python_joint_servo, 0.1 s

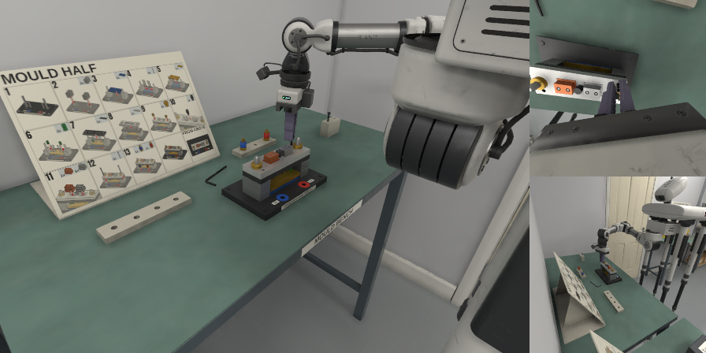R joints 87 101 -86 124 -79 87 12, 605 -158 114, 1 -1 -100, 43 -90 1, 9. Torso joints 674. Base. Camera 138 403 418, 60 -62 -51, -70 -71 4
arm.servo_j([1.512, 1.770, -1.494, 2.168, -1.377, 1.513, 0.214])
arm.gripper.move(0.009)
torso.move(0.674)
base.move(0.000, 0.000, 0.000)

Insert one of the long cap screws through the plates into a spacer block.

arm.servo_j([1.511, 1.752, -1.510, 2.172, -1.400, 1.508, 0.116])
arm.gripper.move(0.000)
